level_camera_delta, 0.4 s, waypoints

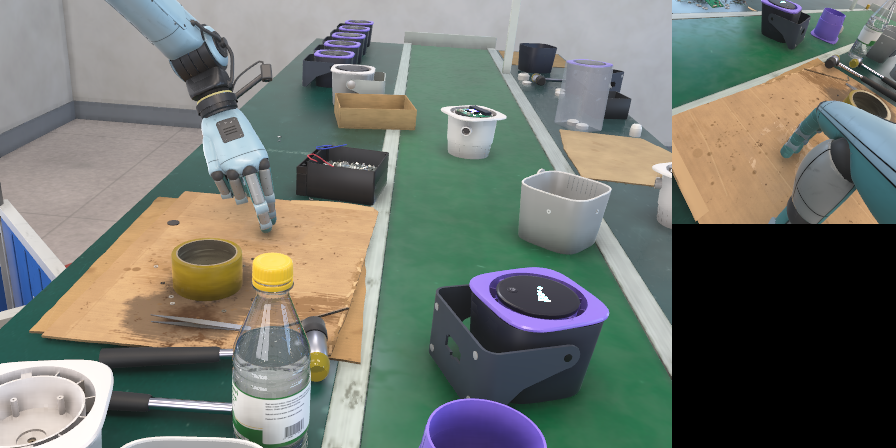R -97 413 1024, 24 95 21, 35 12 -93, 91, tips 8 -13 145, 17 87 150, 4 104 149, -12 51 67, -26 50 61. Camera 448, 2 40 92, 100 -5 0

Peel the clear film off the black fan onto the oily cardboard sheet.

R500501500500500500496t499505501i499504500m501498500r500500500l501499501
